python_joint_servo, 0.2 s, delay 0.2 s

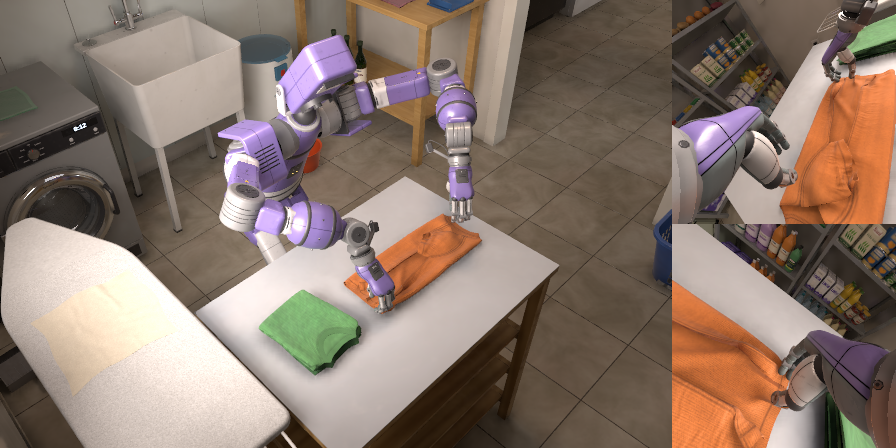R joints -38 138 55 107 68 -54 75, 559 -157 846, -14 0 -99, 99 0 -14, 26, tips 15 26 125, 21 67 125, 4 67 125, -13 68 121. L joints 145 55 -111 105 96 -48 10, 557 158 958, 0 0 -100, -76 65 0, 32, tips 15 -23 124, 21 -70 125, 4 -70 125, -13 -70 122. Torso joints 339. Base. Camera 1299 -953 2102, -56 49 -67, 69 73 -3
right.servo_j([-0.663, 2.416, 0.959, 1.861, 1.184, -0.937, 1.308])
right.gripper.move(0.026)
right.move_thumb(0.015, 0.026, 0.125)
right.move_index(0.021, 0.067, 0.125)
right.move_middle(0.004, 0.067, 0.125)
right.move_ring(-0.013, 0.068, 0.121)
left.servo_j([2.535, 0.956, -1.931, 1.841, 1.675, -0.840, 0.174])
left.gripper.move(0.032)
left.move_thumb(0.015, -0.023, 0.124)
left.move_index(0.021, -0.070, 0.125)
left.move_middle(0.004, -0.070, 0.125)
left.move_ring(-0.013, -0.070, 0.122)
torso.move(0.339)
base.move(0.000, 0.000, 0.000)

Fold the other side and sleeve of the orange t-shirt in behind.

right.servo_j([-0.643, 2.394, 0.950, 1.921, 1.204, -0.954, 1.306])
left.move_thumb(0.015, -0.023, 0.125)
left.move_middle(0.004, -0.071, 0.125)
